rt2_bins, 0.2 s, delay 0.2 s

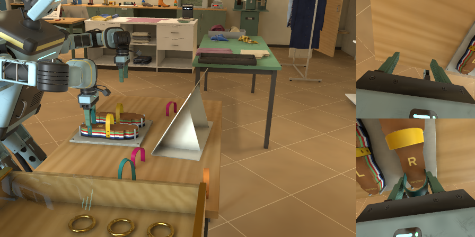R 367 -79 79, 0 0 -100, 3 -100 0, 57. L 399 348 158, 1 -1 -100, 2 -100 1, 81. Base. Camera 902 -1458 636, -11 93 -35, 99 12 2

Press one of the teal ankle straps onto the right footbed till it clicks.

0 128 128 132 128 128 128 153 128 128 128 128 128 128 66 128 128 128
